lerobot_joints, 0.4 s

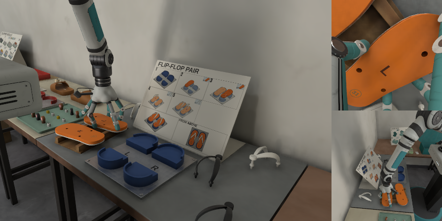R joints -29 57 94 0 29 23, 541 265 41, 0 0 -100, 100 10 0, 88, tips 0 -53 147, 108 -35 133, 30 43 147, -29 42 147, -110 -36 132. Torso joints 802. Base. Camera -12 -563 459, 69 63 -36, 68 -73 3
{"j1.pos": -28.8, "j2.pos": 57.0, "j3.pos": 94.1, "j4.pos": -0.2, "j5.pos": 28.9, "j6.pos": 23.5, "grip.pos": 55, "thumb_x.pos": 0.0, "thumb_y.pos": -52.6, "thumb_z.pos": 146.7, "index_x.pos": 108.2, "index_y.pos": -35.1, "index_z.pos": 133.4, "middle_x.pos": 29.6, "middle_y.pos": 42.7, "middle_z.pos": 146.8, "ring_x.pos": -29.1, "ring_y.pos": 41.7, "ring_z.pos": 146.7, "little_x.pos": -110.3, "little_y.pos": -35.7, "little_z.pos": 131.6, "t1.pos": 801.8, "forward.pos": 0.0, "left.pos": 0.0, "turn_left.pos": 0.0}

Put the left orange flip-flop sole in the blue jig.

{"j1.pos": -28.2, "j2.pos": 54.4, "j3.pos": 96.3, "j4.pos": -0.3, "j5.pos": 29.4, "j6.pos": 25.2, "grip.pos": 45, "thumb_x.pos": 0.0, "thumb_y.pos": -33.2, "thumb_z.pos": 142.0, "index_x.pos": 100.7, "index_y.pos": -32.3, "index_z.pos": 139.4, "middle_x.pos": 21.4, "middle_y.pos": 27.1, "middle_z.pos": 143.1, "ring_x.pos": -21.7, "ring_y.pos": 27.7, "ring_z.pos": 143.5, "little_x.pos": -100.3, "little_y.pos": -32.4, "little_z.pos": 139.8, "t1.pos": 801.9, "forward.pos": 0.0, "left.pos": 0.0, "turn_left.pos": 0.0}
